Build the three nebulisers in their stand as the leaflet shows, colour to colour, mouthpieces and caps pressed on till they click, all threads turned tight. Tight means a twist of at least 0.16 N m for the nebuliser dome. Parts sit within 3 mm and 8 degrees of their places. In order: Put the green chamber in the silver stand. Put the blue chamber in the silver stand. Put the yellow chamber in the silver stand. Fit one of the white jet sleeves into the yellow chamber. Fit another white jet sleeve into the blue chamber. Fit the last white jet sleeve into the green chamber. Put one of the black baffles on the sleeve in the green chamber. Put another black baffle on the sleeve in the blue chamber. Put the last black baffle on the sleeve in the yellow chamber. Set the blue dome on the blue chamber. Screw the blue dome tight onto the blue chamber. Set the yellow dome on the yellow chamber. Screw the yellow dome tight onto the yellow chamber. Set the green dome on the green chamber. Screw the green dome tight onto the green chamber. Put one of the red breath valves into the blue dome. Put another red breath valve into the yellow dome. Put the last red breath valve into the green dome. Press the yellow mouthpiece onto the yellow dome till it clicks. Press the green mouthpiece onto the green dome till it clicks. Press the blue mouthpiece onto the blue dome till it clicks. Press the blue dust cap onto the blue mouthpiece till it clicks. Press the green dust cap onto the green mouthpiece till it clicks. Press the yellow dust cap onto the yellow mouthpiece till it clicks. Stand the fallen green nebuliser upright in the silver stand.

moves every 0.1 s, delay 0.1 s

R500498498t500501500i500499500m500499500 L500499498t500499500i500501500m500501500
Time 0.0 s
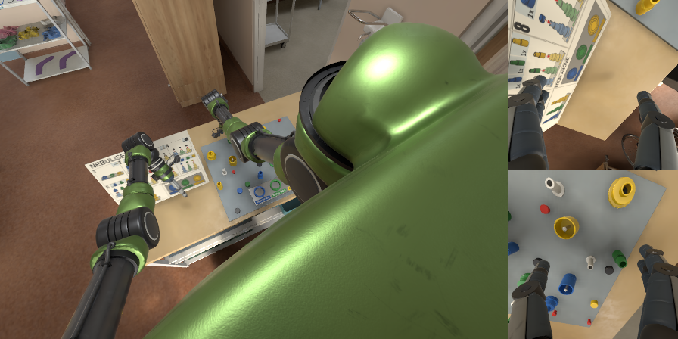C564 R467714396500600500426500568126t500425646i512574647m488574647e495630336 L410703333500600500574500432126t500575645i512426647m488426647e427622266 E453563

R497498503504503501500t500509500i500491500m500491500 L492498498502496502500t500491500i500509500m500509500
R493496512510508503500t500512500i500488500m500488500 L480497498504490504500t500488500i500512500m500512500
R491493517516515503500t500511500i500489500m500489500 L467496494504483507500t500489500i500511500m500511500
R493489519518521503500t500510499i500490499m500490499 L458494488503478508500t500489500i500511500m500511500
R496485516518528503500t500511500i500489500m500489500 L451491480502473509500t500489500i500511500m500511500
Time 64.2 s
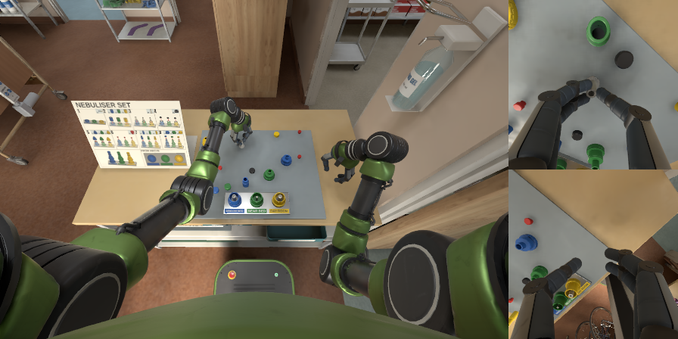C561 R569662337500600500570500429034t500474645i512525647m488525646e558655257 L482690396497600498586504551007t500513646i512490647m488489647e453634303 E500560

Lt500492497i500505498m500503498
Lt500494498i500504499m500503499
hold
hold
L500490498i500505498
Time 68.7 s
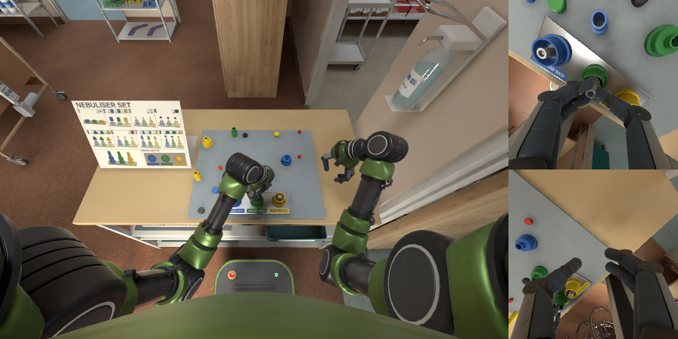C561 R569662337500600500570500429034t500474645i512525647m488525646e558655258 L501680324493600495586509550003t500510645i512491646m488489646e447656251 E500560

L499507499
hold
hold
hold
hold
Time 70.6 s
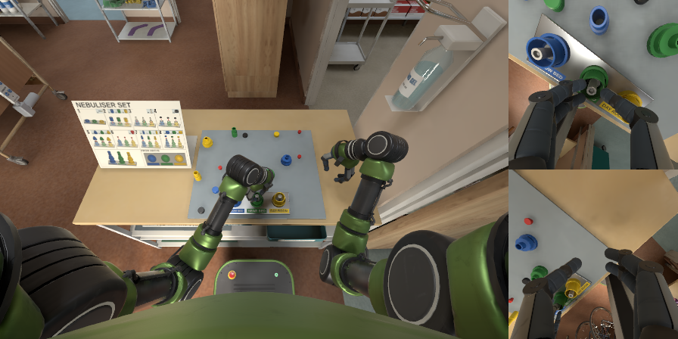C561 R569662337500600500570500429034t500474645i512525647m488525646e558655258 L501682324493600495586509550021t500520645i512481646m488481646e447656250 E500560

L499487499
L499490499
hold
hold
hold
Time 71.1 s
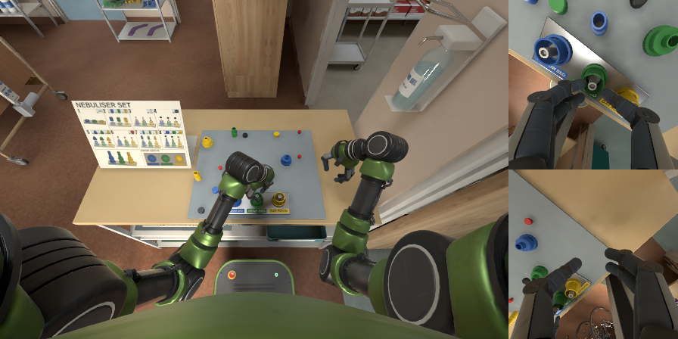C561 R569662337500600500570500429034t500474645i512525647m488525646e558655258 L501678324493600495586509550023t500520645i512480647m488481646e447656251 E500560

hold
Lt500503501i500498501m500497501
Lt500514505i500486504m500486504
Lt500534505i500468504m500468504
Lt500545501i500458501m500454501
Lt500542496i500458496m500462497
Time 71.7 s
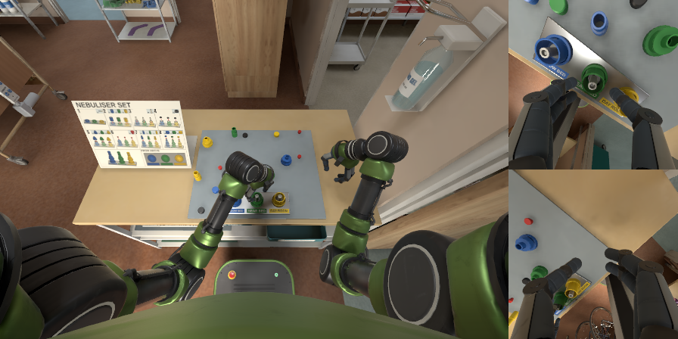C561 R569662337500600500570500429034t500474645i512525647m488525646e558655258 L501678324493600495586509550063t500541650i512461651m488461651e447656252 E500560

Lt500526495m500473495
hold
Lm500493498
hold
L499499503t500493500i500508500m500508500
L498497511501501499500t500488500i500512500m500512500
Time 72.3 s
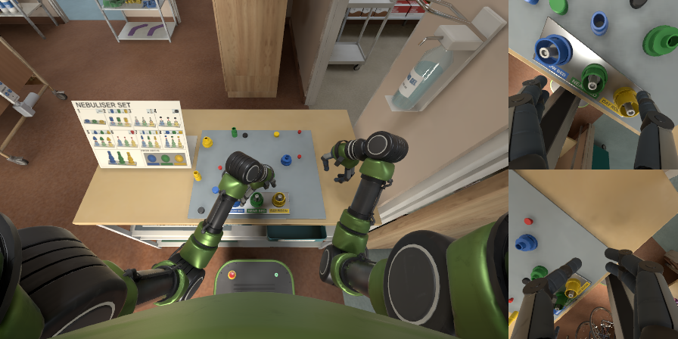C561 R569662337500600500570500429034t500474645i512525647m488525646e558655258 L501678324493600495586509550126t500575646i512427646m488426647e447656252 E500560

L495497525501502498500i500512500m500512500
L493499542502503497500t500490499i500511499m500511499
L490501557502504496500t500490500i500511500m500511500
L489505566503504496500t500489500i500512500m500512500
L488509567503504495500t500489500i500513500m500512500
